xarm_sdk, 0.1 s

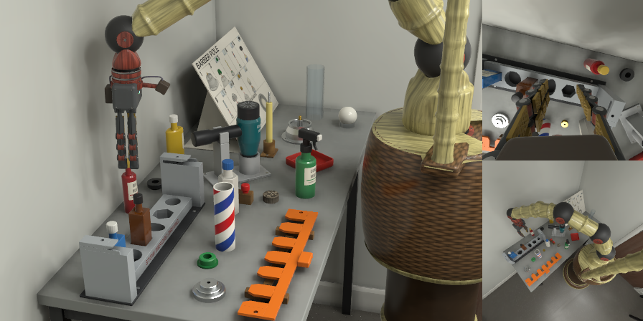R 622 449 196, 3 2 -100, 43 -90 -1, 51. Camera -294 1675 874, 42 -81 -42, -89 -45 -2
arm.set_servo_cartesian([621.8, 449.5, 195.8, -179.4, -1.9, 25.6])
arm.set_gripper_position(331)

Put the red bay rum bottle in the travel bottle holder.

arm.set_servo_cartesian([654.9, 409.4, 192.8, -180.0, -3.3, 33.7])
